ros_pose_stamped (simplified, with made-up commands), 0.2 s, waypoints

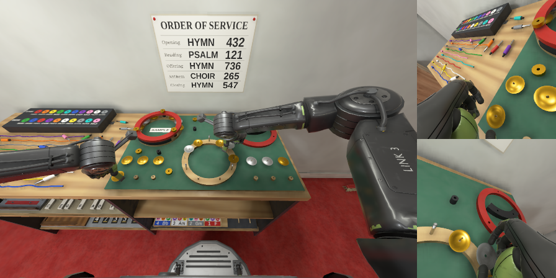R 512 -93 51, 0 1 -100, 82 -57 0, 23, tips 17 21 106, 17 73 107, 6 45 64, -10 42 57, -22 41 52. L 368 350 52, -1 0 -100, -48 -88 0, 31, tips 16 -15 107, 16 -78 108, 6 -44 74, -10 -40 66, -22 -39 60. Base. Head 0 46. Camera 103 2 515, 70 0 -72, 0 -100 0
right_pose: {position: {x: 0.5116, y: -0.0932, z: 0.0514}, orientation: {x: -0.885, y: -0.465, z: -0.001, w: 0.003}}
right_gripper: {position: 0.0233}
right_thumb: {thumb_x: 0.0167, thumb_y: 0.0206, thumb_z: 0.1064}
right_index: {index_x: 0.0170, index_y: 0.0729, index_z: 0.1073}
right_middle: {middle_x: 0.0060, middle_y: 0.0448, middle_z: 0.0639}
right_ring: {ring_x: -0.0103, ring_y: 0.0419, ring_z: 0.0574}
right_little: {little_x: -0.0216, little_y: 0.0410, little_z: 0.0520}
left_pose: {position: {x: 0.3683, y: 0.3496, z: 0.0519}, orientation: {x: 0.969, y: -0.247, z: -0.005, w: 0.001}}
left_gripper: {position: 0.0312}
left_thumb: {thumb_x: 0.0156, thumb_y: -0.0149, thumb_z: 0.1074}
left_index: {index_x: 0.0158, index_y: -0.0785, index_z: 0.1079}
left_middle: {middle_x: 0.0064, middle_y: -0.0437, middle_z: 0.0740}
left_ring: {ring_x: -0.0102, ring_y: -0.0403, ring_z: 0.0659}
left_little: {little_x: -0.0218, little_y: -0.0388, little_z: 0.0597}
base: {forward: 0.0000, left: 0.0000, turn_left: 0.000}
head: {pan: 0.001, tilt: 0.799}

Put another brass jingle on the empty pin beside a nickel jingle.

right_pose: {position: {x: 0.5116, y: -0.0932, z: 0.0474}, orientation: {x: -0.889, y: -0.459, z: -0.002, w: 0.004}}
right_gripper: {position: 0.0081}
right_thumb: {thumb_x: 0.0163, thumb_y: 0.0234, thumb_z: 0.1058}
right_index: {index_x: 0.0171, index_y: 0.0693, index_z: 0.1062}
right_middle: {middle_x: 0.0060, middle_y: 0.0449, middle_z: 0.0639}
right_ring: {ring_x: -0.0095, ring_y: 0.0414, ring_z: 0.0579}
right_little: {little_x: -0.0209, little_y: 0.0401, little_z: 0.0525}
left_pose: {position: {x: 0.3743, y: 0.3516, z: 0.0479}, orientation: {x: 0.969, y: -0.247, z: -0.008, w: 0.000}}
left_thumb: {thumb_x: 0.0151, thumb_y: -0.0156, thumb_z: 0.1069}
left_index: {index_x: 0.0166, index_y: -0.0784, index_z: 0.1079}
left_middle: {middle_x: 0.0064, middle_y: -0.0436, middle_z: 0.0732}
left_ring: {ring_x: -0.0103, ring_y: -0.0402, ring_z: 0.0659}
left_little: {little_x: -0.0215, little_y: -0.0388, little_z: 0.0597}
base: {forward: -0.0008, left: 0.0004, turn_left: 0.001}
